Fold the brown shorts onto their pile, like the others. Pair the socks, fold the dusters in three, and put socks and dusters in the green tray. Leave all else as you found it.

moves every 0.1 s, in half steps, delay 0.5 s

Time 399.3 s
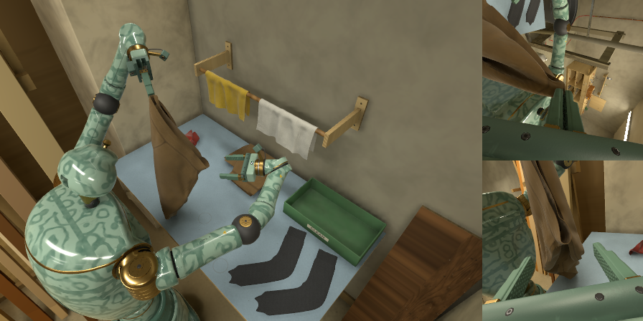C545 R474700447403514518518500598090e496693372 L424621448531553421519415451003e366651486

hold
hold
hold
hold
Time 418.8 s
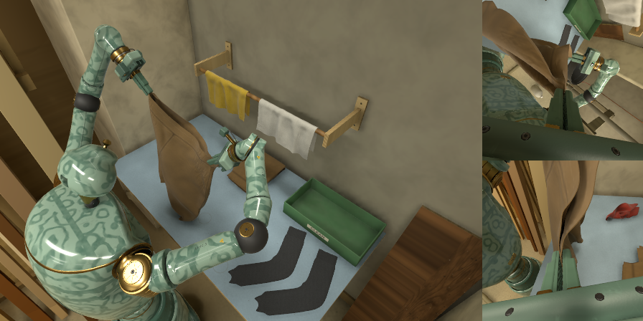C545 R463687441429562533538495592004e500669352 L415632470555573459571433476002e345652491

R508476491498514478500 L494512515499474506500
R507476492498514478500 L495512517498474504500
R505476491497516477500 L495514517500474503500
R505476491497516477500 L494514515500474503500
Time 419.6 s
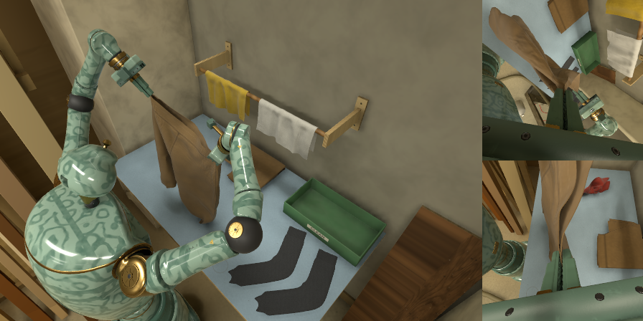C545 R467679438459581542552483583004e496655345 L413639478557580482582442504002e338653491

R504470489497514477500 L494514512500474503500
R504472489497514477500 L494514512497474502500
R503472488497516477500 L496516511497474502500
R503470488497516477500 L496518511500474503500
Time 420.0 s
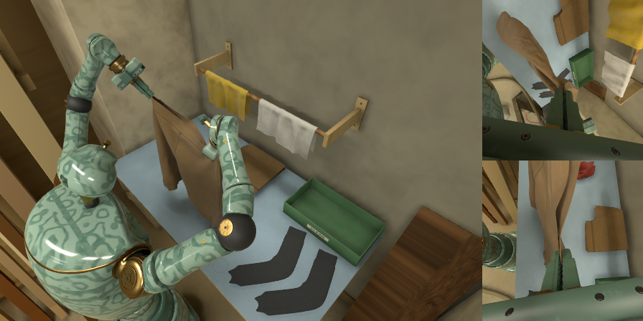C545 R469673436481587545559474577004e490646342 L412643482558581494580445522002e335654491

R503468488498514478500e462462494 L496516511500474503500
R503468488498514478500 L496516511500474503500
R502468486497516477500 L496516508498474504500
R500470487497516477500e468474502 L496516508498474504500
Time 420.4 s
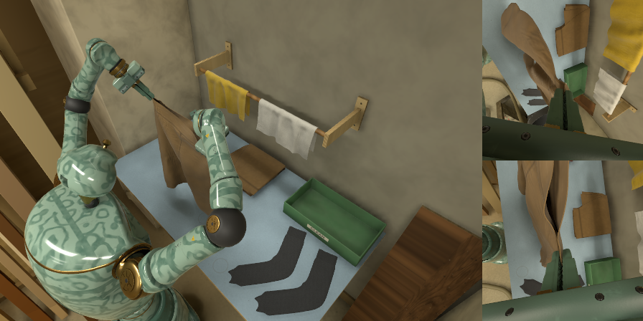C545 R470668434498590544561466571004e486640341 L412646484557582502576447536002e333655492

R500474490498512481500e478484505 L498512507500480503500
R499480493499508486500e487490506 L498508504500486500500
L498504501500492500500
hold
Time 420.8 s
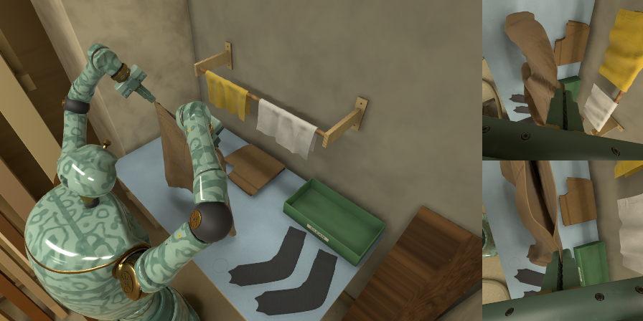C545 R471662432517589542563457565004e478633340 L411650487553584513569448551002e332656492

R500498497
hold
hold
hold
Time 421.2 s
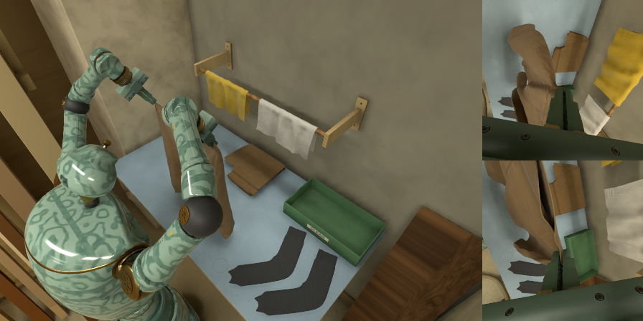C545 R471657430532586539562450561004e473629341 L411653488550584519562450560002e332656492

hold
hold
hold
hold
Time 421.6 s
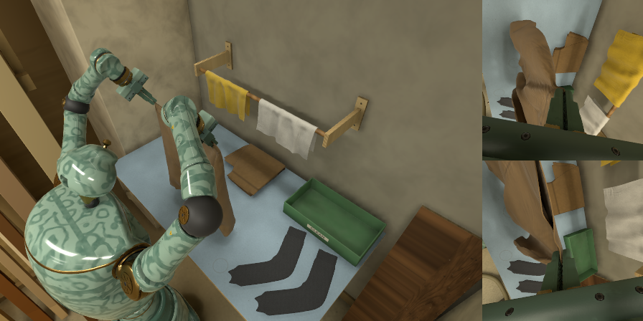C545 R471657430532586539562450561004e473629341 L411653488550585519562450561002e332656492

hold
hold
hold
hold
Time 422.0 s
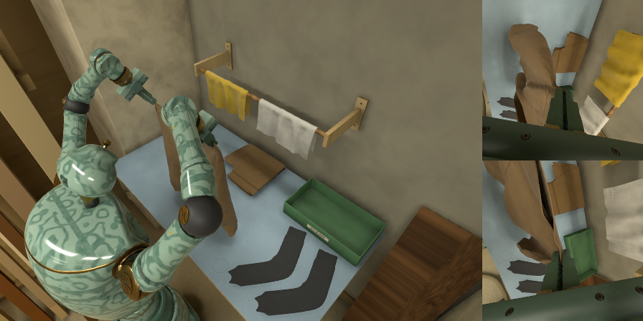C545 R471657430532586539562450561004e473629341 L411653488550585519562450560002e332656492

hold
hold
hold
hold
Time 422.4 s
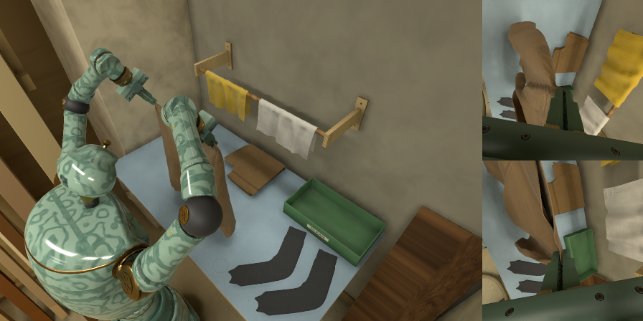C545 R471657430532586539562450561004e473629341 L411653488550585519562450560002e332656492

hold
hold
hold
hold
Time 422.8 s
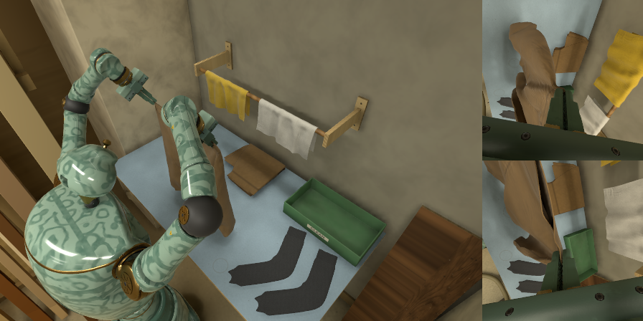C545 R471657430532586539562450561004e473629341 L411653488550585519562450560002e332656492

hold
hold
hold
hold
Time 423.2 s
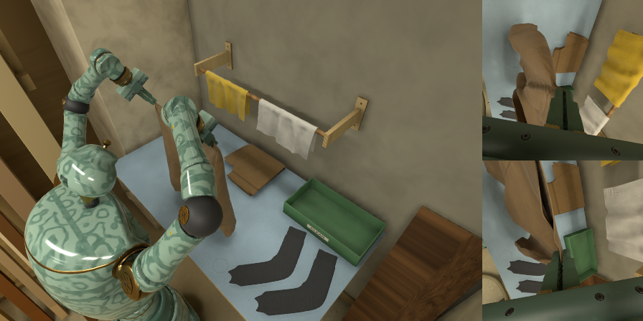C545 R471657430532586539562450561004e473629341 L411653488550585519562450560002e332656492

hold
hold
hold
hold
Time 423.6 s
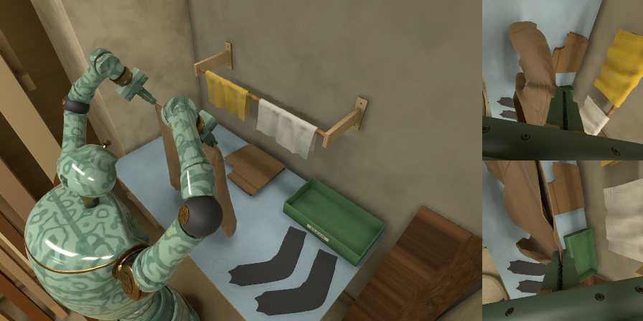C545 R471657430532586539562450561004e473629341 L411653488550585519562450560002e332656492

hold
hold
hold
hold
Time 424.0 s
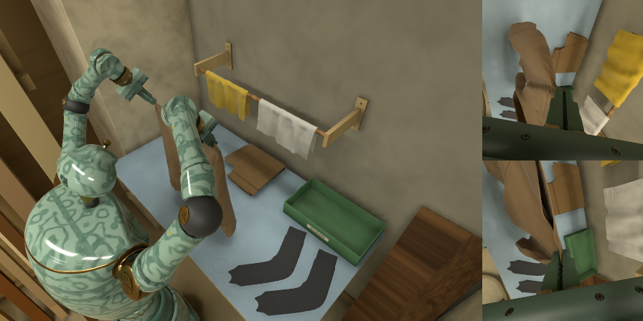C545 R471657430532586539562450561004e473629341 L411653488550585519562450560002e332656492

hold
hold
hold
hold
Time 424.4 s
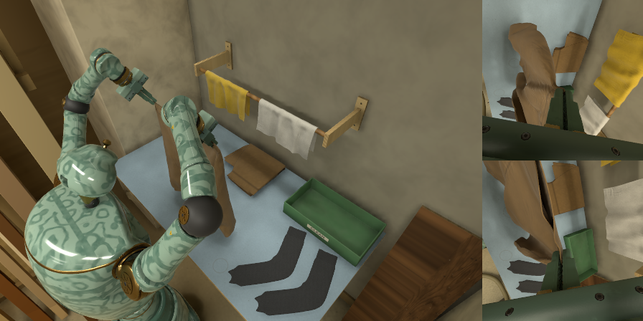C545 R471657430532586539562450561004e473629341 L411653488550585519562450560002e332656492

hold
hold
hold
hold
